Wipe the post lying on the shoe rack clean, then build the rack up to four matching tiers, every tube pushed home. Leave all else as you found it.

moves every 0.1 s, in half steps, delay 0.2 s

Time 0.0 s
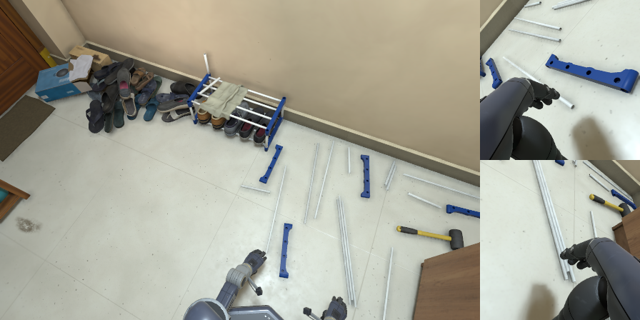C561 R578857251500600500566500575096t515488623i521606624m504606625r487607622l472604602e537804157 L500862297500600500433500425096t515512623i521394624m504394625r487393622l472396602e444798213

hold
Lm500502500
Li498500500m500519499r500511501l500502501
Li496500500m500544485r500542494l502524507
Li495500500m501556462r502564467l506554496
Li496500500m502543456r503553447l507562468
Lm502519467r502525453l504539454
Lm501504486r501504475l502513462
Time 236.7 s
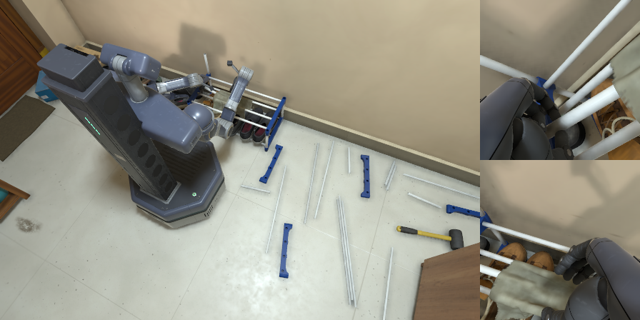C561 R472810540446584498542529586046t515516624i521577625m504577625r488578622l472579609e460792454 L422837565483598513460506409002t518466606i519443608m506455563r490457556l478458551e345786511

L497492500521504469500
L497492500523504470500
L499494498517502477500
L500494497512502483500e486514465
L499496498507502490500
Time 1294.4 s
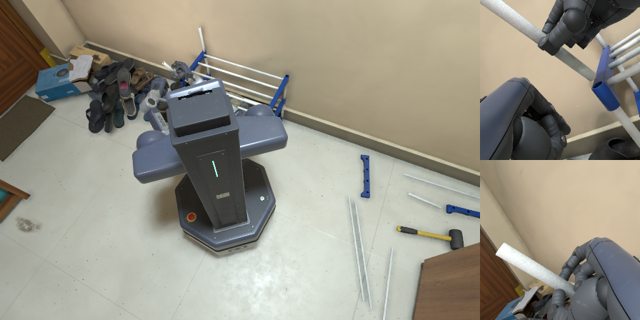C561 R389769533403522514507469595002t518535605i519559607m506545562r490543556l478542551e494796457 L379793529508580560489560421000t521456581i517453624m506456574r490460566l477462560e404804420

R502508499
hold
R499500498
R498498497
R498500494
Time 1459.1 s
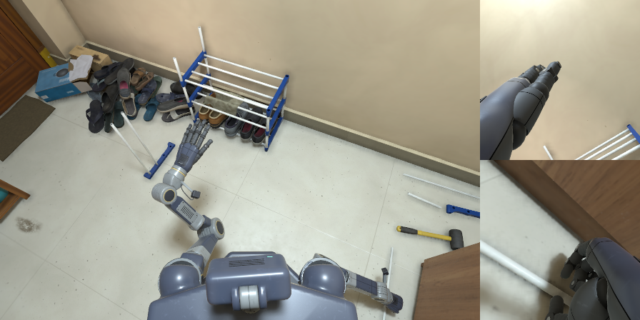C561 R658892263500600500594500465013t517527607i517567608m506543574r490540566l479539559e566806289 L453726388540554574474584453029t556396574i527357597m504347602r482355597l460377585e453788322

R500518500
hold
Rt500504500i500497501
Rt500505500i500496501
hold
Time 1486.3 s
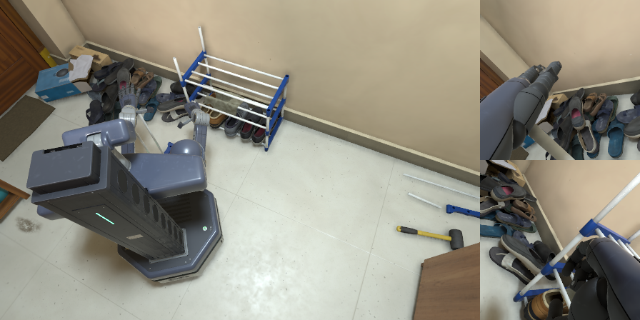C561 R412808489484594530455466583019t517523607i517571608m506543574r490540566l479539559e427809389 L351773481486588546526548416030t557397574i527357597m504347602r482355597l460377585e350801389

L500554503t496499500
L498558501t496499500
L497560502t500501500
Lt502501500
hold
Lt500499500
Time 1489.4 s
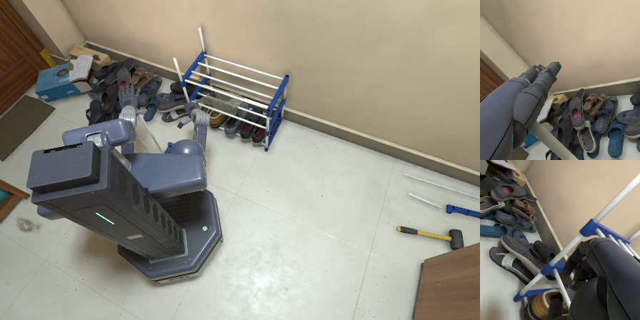C561 R412808489484594530455466583019t517523607i517571608m506543574r490540566l479539559e427809389 L352772479487588546526548416029t554396574i527357597m504347602r482355597l460377585e350802389

L497560502
L497564502
L498566504
L498568504
hold
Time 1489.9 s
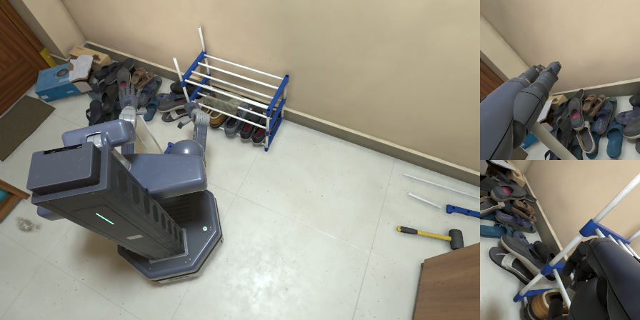C561 R412808489484594530455466583019t517523607i517571608m506543574r490540566l479539559e427809389 L352772479487588547526548416029t556396574i527357597m504347602r482355597l460377585e350802389

R498504501 L498504504500500500500
L498504504
hold
hold
hold
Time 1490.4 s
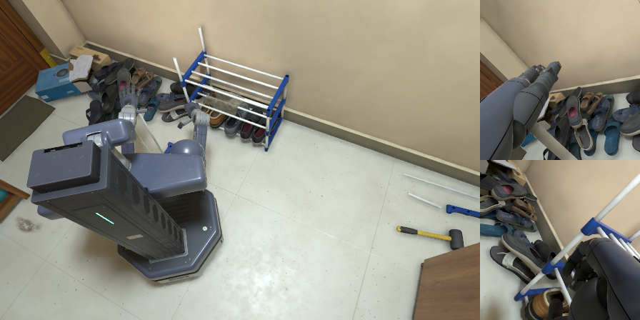C561 R412809489484594530455466583019t517523607i517571608m506543574r490540566l479539559e427810389 L353772479488589545526546415029t556396574i527357597m504347602r482355597l460377585e351801390

hold
L499506498500500500500
R500500500 L499504498
L499502498
hold
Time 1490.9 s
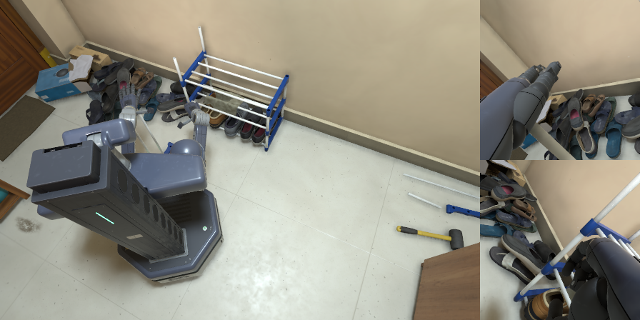C561 R412808489484594530455466583019t517523607i517571608m506543574r490540566l479539559e427810389 L353771479487588546526548416029t556396574i527357597m504347602r482355597l460377585e350801390

L494510505
L490522513498498501500
L488516511
L494500505498498501500
L497482502
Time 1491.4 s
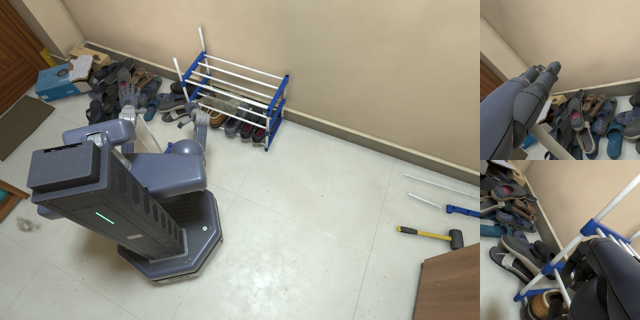C561 R412808489484594530455466583019t517523607i517571608m506543574r490540566l479539559e427810389 L352772480487588546526548416029t556396574i527357597m504347602r482355597l460377585e350801390

L498466501
L499466498
hold
hold
hold
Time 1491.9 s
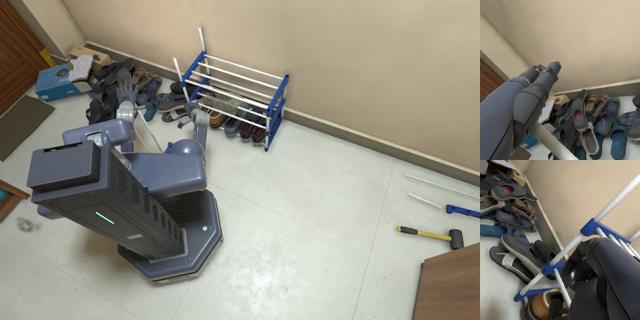C561 R412808489484594530455466583019t517523607i517571608m506543574r490540566l479539559e427810389 L351766481486588545526547416029t556396574i527357597m504347602r482355597l460377585e352798395

hold
hold
hold
hold
hold
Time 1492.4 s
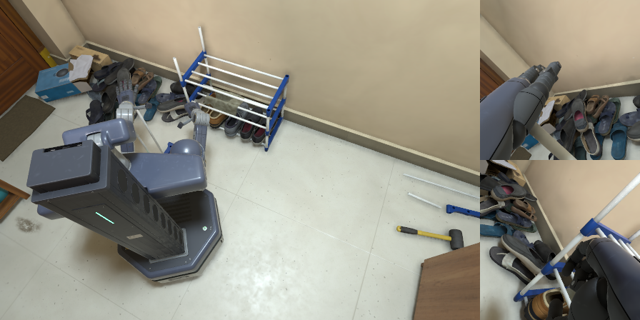C561 R412808489484594530455466583019t517523607i517571608m506543574r490540566l479539559e427810389 L351766481486588545526547416029t556396574i527357597m504347602r482355597l460377585e352798395

L504508495
L506518491
L504522492
L500520497
L500516500
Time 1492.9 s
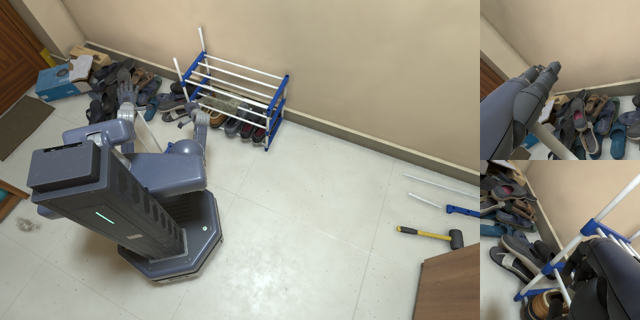C561 R412808489484594530455466583019t517523607i517571608m506543574r490540566l479539559e427810389 L352768480486588545526547416029t556396574i527357597m504347602r482355597l460377585e351799393

L500514500
L500514500
L500518500
L501528502
L501534502
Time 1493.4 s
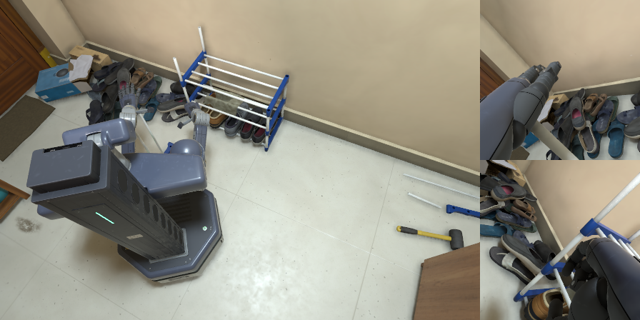C561 R412808489484594530455466583019t517523607i517571608m506543574r490540566l479539559e428810389 L352771480486588546526548416029t556396574i527357597m504347602r482355597l460377585e350801390

L501540502
L501546502
L500552500
L498556501
L500558503
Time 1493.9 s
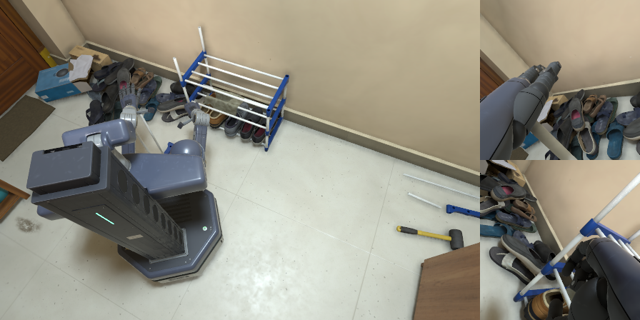C561 R412808489484594530455466583019t517523607i517571608m506543574r490540566l479539559e428810389 L353772480487587547526549417029t556396574i527357597m504347602r482355597l460377585e350801389

L500560503
hold
hold
hold
L486540511
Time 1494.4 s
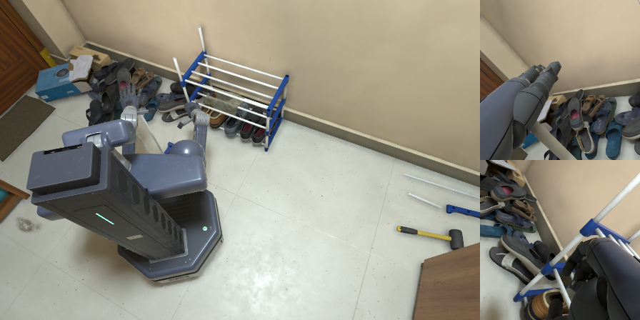C561 R412808489484594530455466583019t517523607i517571608m506543574r490540566l479539559e428810389 L354772479487588546526548416029t556396574i527357597m504347602r482355597l460377585e350801389

L478522514
L481506512
L492490503
L497474500
L499460498
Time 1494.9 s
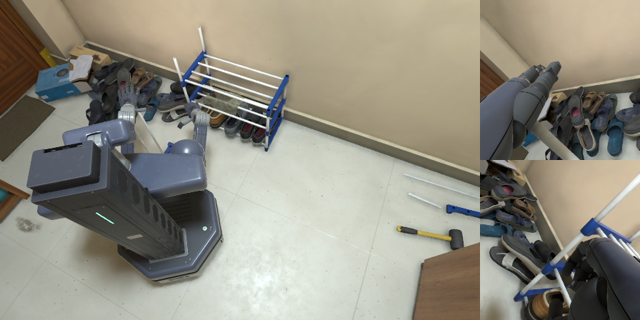C561 R412808489484594530455466583019t517523607i517571608m506543574r490540566l479539559e427810389 L351771481487589544527546415029t556396574i527357597m504347602r482355597l460377585e350800392

L499470498
hold
L499498498
hold
L500500497
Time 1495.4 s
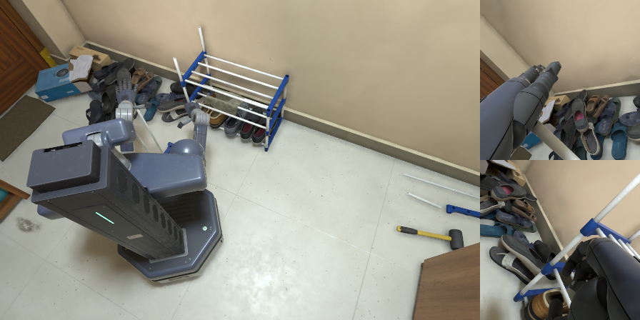C561 R412808489484594530455466583019t517523607i517571608m506543574r490540566l479539559e427810389 L351766481486588545526547416029t556396574i527357597m504347602r482355597l460377585e352798395

L506512495
L510522493
L506524495
L503522498
L500518500
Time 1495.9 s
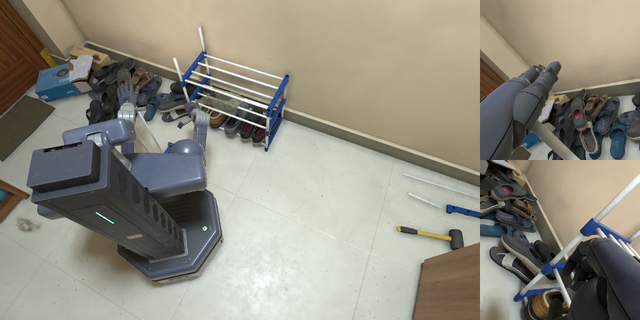C561 R412808489484594530455466583019t517523607i517571608m506543574r490540566l479539559e427810389 L352769480486588545526547416029t556396574i527357597m504347602r482355597l460377585e351799393

L500514500
L500514500
L500520500
L498526501
L498532501
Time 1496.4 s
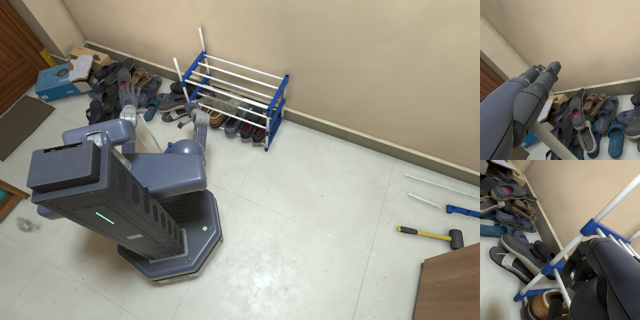C561 R412808489484594530455466583019t517523607i517571608m506543574r490540566l479539559e427810389 L352772480486588546526548416029t556396574i527357597m504347602r482355597l460377585e350801390

L500536503
L500542503
L500544500
L500548500
L500550503
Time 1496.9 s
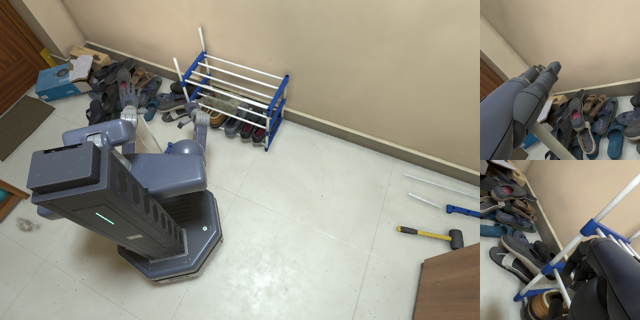C561 R412808489484594530455466583019t517523607i517571608m506543574r490540566l479539559e428810389 L353773480486587547526549417029t556396574i527357597m504347602r482355597l460377585e350802389

L500552503
hold
hold
hold
L491536504
L486522505
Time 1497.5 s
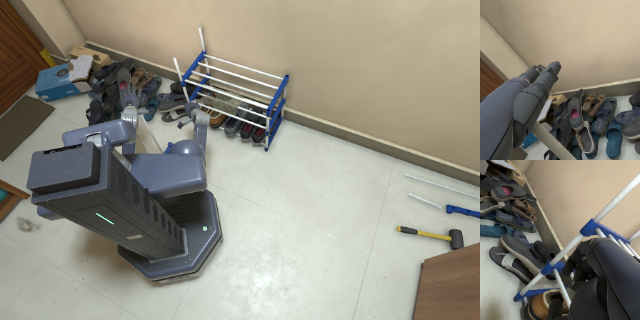C561 R412808489484594530455466583019t517523607i517571608m506543574r490540566l479539559e428810389 L353773480487588546526548416029t556396574i527357597m504347602r482355597l460377585e350802389

L488508504
L493496500
L497494500
hold
L499504498
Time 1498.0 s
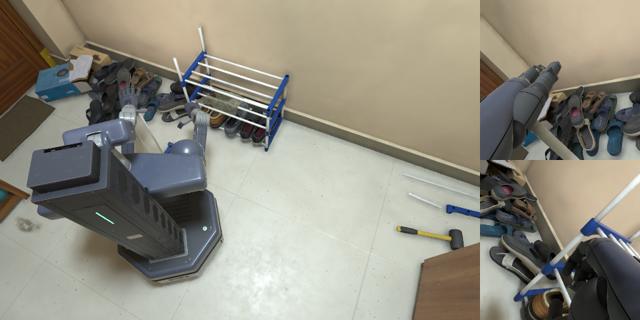C561 R412808489484594530455466583019t517523607i517571608m506543574r490540566l479539559e427810389 L351772481486589544526546415029t556396574i527357597m504347602r482355597l460377585e350801391

L499510498
L500516500
L498520501
L498528501
L500534503
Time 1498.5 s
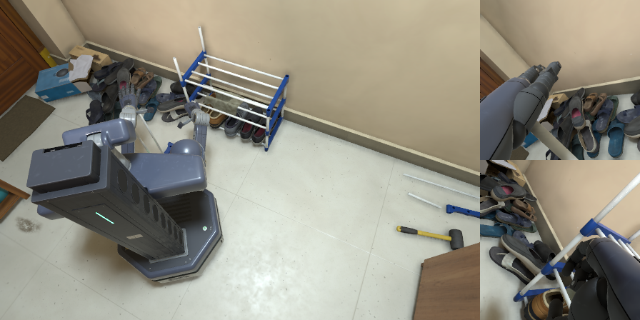C561 R412808489484594530455466583019t517523607i517571608m506543574r490540566l479539559e427810389 L351773481486588546526548416029t556396574i527357597m504347602r482355597l460377585e349802389

L500540503
L498548501
L498550501
L500548503
L500542503
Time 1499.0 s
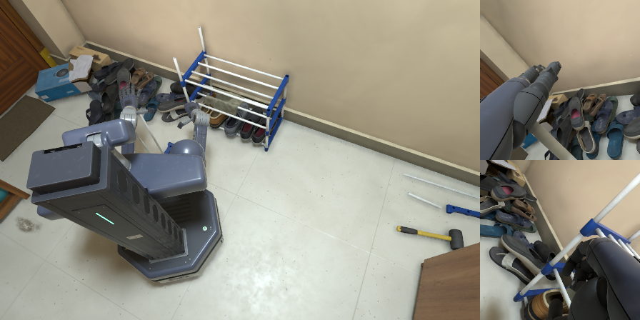C561 R412808489484594530455466583019t517523607i517571608m506543574r490540566l479539559e428810389 L352774481487588546526548416029t556396574i527357597m504347602r482355597l460377585e349802388

L498546501
hold
hold
hold
L497542502
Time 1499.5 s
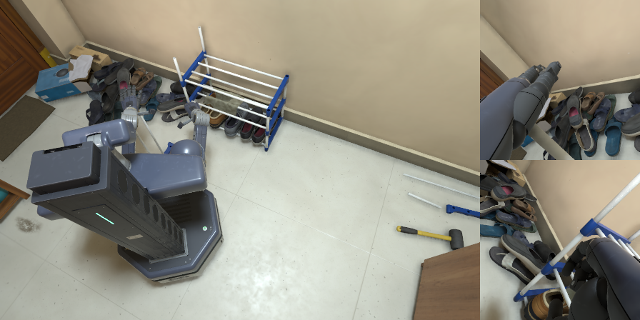C561 R412808489484594530455466583019t517523607i517571608m506543574r490540566l479539559e428810389 L352776481487588545526547416029t556396574i527357597m504347602r482355597l460377585e349803388

L497544502
L497546502
L496548505
L496550505
L495552504
L495552504
hold
Lt500501500
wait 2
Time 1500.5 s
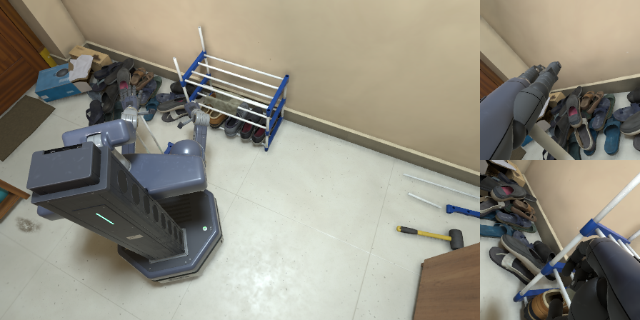C561 R412808489484594530455466583019t517523607i517571608m506543574r490540566l479539559e428810389 L352776480487588545526547416029t556396574i527357597m504347602r482355597l460377585e349802388

L495544504t501500500
L495534504t499499500
L494516502t499499500
L493494500t500499500
L494468499
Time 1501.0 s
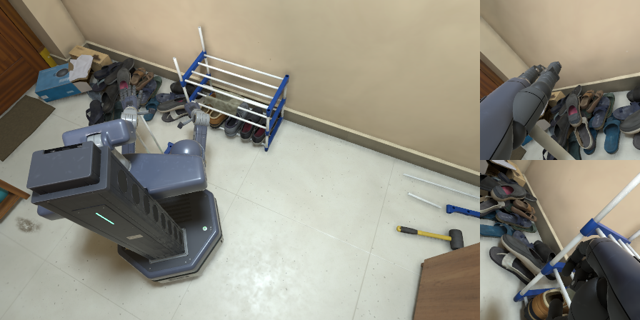C561 R412808489484594530455466583019t517523607i517571608m506543574r490540566l479539559e427810389 L352776481487589544526546415029t555396574i527357597m504347602r482355597l460377585e349802388

L493442498508502501500
L485432494510508500500t501501500
L474434492513512500500
L462438489517518500500t499500500
L455440487523524500500t499500500
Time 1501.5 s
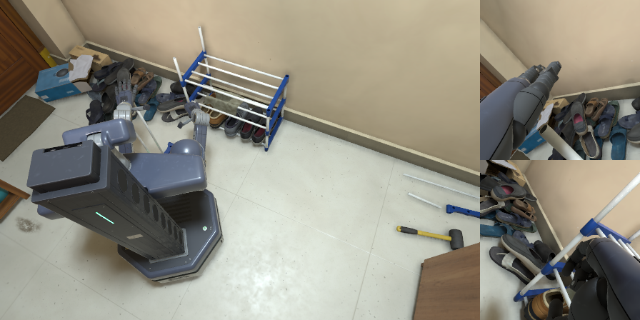C561 R412808489484594530455466583019t517523607i517571608m506543574r490540566l479539559e427810389 L349764480488587548523550416029t556396574i527357597m504347602r482355597l460377585e350799394

L452440486524526499500
L449442486523526500500
L448442487523526500500e471494515
L448442487524526499500e469490519
L450442487524526499500
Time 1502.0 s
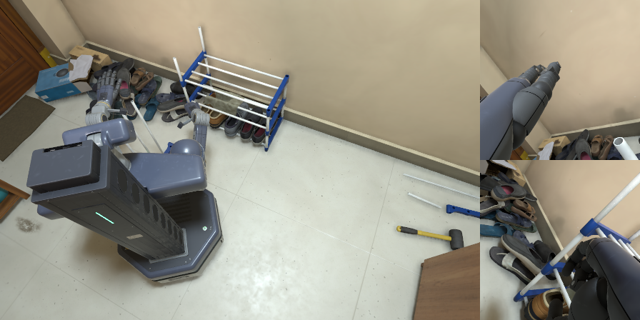C561 R412808489484594530455466583019t517523607i517571608m506543574r490540566l479539559e427810389 L337747478501575566504566425029t555396574i527357597m504347602r482355597l460377585e343798398

L450444487524526499500
L452444489523526500500
L456448488520524500500
L468460491516518498500
L480476493512512499500
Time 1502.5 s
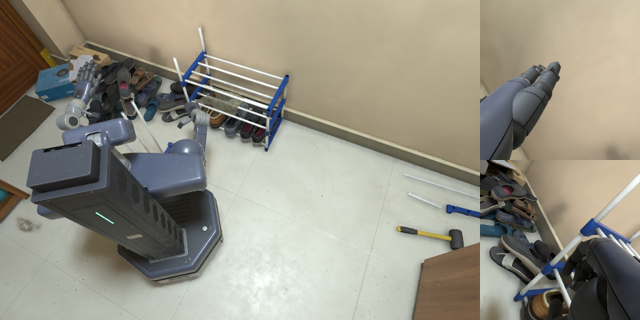C561 R412808489484594530455466583019t517523607i517571608m506543574r490540566l479539559e428810389 L324731475518559579488581442029t555396574i527357597m504347602r482355597l460377585e333793404

L489488496
hold
hold
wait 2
B499500500
B491500497
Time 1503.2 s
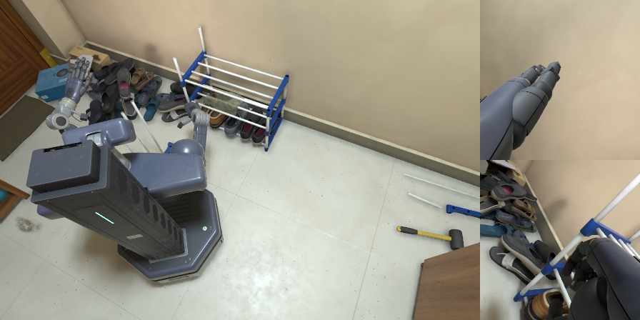C561 R412808489484594530455466583019t517523607i517571608m506543574r490540566l479539559e428810389 L320726474525553581484584449029t555396574i527357597m504347602r482355597l460377585e328790407

B477499493
B462499488
B452498484
B446498483
B447498483
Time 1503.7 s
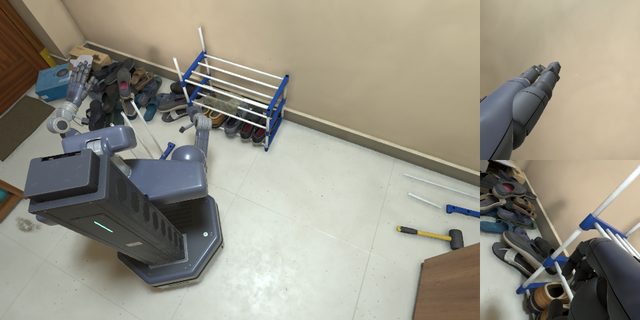C561 R417808480484594530457466584019t517523607i517571608m506543574r490540566l479539559e430810379 L325726467526554580483584449029t555396574i527357597m504347602r482355597l460377585e331790400

B453499485
B464499488
B478499493
hold
B502493498
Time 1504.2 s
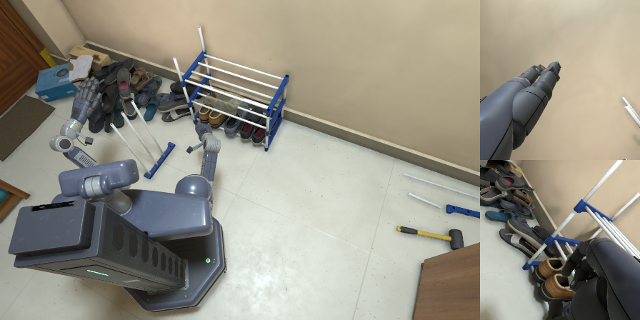C561 R431808452486594531462466586019t517523607i517571608m506543574r490540566l479539559e438810351 L337725444531553579480585451029t555396574i527357597m504347602r482355597l460377585e340790377

B505483494
B506473491
B507465488
B509457485
B510450482
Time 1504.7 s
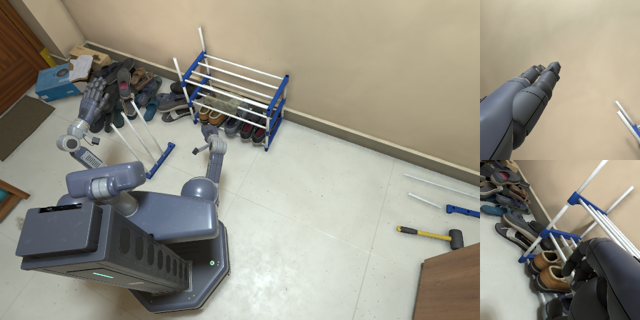C561 R440808452487594531464466587019t517523607i517571608m506543574r490540566l479539559e446810351 L347726446533553578479585451029t555396574i527357597m504347602r482355597l460377585e348790379

B511444480
B512439479
L502498499 B513436478
B513435477
B513434477
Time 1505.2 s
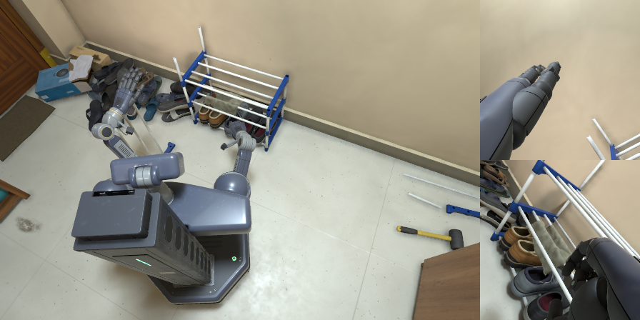C561 R478808457489594532470466589019t517523607i517571608m506543574r490540566l479539559e476810356 L384726458538553576476585452029t555396574i527357597m504347602r482355597l460377585e381790390

B513435478
B512438479
B511443480
B511448481
B510454484
